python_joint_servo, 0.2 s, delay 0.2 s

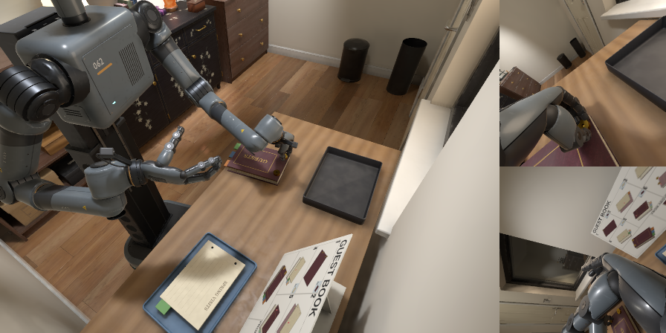R joints -33 22 8 134 -89 33 -127, 429 -171 364, 41 89 21, 87 -31 -38, 96, tips 17 -13 122, 29 106 123, 6 107 125, -18 107 121. L joints 27 6 -33 72 -12 -102 111, 582 165 45, 1 -6 -100, -20 -98 6, 14, tips 16 -32 122, 25 -62 124, 6 -64 123, -14 -42 56. Torso joints 742. Camera 712 -590 812, -23 64 -73, 95 29 -5
right.servo_j([-0.574, 0.389, 0.133, 2.339, -1.554, 0.582, -2.223])
right.gripper.move(0.096)
right.move_thumb(0.017, -0.013, 0.122)
right.move_index(0.029, 0.106, 0.123)
right.move_middle(0.006, 0.107, 0.125)
right.move_ring(-0.018, 0.107, 0.121)
left.servo_j([0.474, 0.113, -0.568, 1.253, -0.201, -1.788, 1.944])
left.gripper.move(0.014)
left.move_thumb(0.016, -0.032, 0.122)
left.move_index(0.025, -0.062, 0.124)
left.move_middle(0.006, -0.064, 0.123)
left.move_ring(-0.014, -0.042, 0.056)
torso.move(0.742)

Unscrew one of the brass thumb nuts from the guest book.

right.servo_j([-0.576, 0.388, 0.134, 2.341, -1.552, 0.583, -2.225])
left.servo_j([0.601, -0.010, -0.437, 1.015, -0.195, -1.916, 2.230])
left.gripper.move(0.000)
left.move_thumb(0.024, -0.069, 0.102)
left.move_index(0.023, -0.043, 0.116)
left.move_middle(0.006, -0.043, 0.113)
left.move_ring(-0.014, -0.043, 0.056)
